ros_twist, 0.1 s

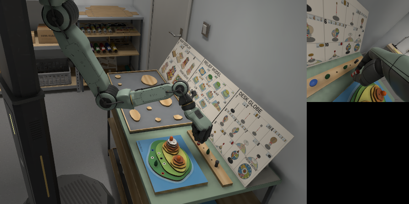R 498 -484 104, 1 -5 -100, 16 -99 6, 0, tips 19 42 148, 21 70 150, 8 53 78, -14 50 70. Base. Camera -315 -1066 904, 55 64 -54, 79 -61 8

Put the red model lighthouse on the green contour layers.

twist: {linear: {x: -0.230, y: -0.020, z: 0.066}, angular: {x: 0.00, y: 0.00, z: 0.00}}
gripper: {position: 0.000}
thumb: {thumb_x: 0.000, thumb_y: 0.000, thumb_z: 0.000}
index: {index_x: 0.000, index_y: 0.000, index_z: 0.000}
middle: {middle_x: 0.000, middle_y: 0.011, middle_z: -0.010}
ring: {ring_x: 0.000, ring_y: 0.008, ring_z: -0.016}
cmd_vel: {linear: {x: 0.000, y: 0.000}, angular: {z: 0.00}}
